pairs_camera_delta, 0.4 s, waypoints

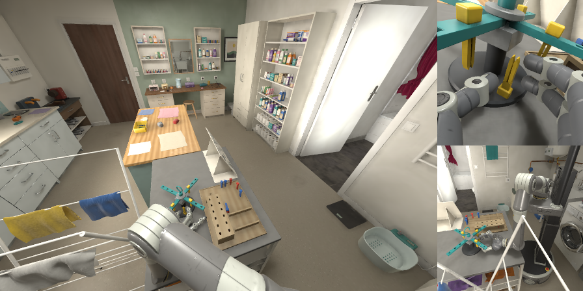R -207 403 864, 11 -43 90, 98 -12 -18, 30, tips 0 -28 176, 30 25 178, 0 25 178, -30 125 157. Base. Camera 1737, 0 -81 -58

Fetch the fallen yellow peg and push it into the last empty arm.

position x=+1 y=-6 z=+9 rotation rx=+0.0 ry=+0.0 rz=-0.3 grip=-1 thumb thumb_x=+0 thumb_y=-1 thumb_z=+0 index index_x=+0 index_y=+1 index_z=+0 middle middle_x=+0 middle_y=+0 middle_z=+0 ring ring_x=+0 ring_y=+1 ring_z=+0 | base forward=+0 left=+0 turn_left=+0.0
